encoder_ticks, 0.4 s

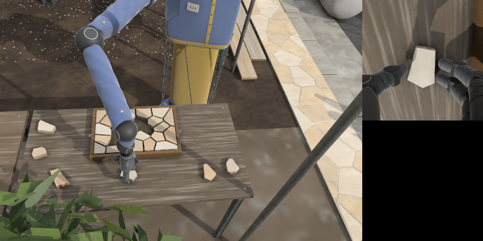R joints 87 27 -112 68 -68 6 -51, 922 -243 33, 0 0 -100, -100 -6 0, 53, tips 0 -38 176, 15 37 178, -15 37 178. Torso joints 768. Base. Camera 1590 -15 1369, -62 -1 -79, -12 99 9
3039,2357,779,2823,1277,2112,1473,53,0,-38,176,15,37,178,-15,37,178,768,0,0,2048

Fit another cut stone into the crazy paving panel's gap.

3039,2357,779,2823,1277,2111,1473,44,0,-36,177,15,29,178,-15,33,178,768,0,0,2048
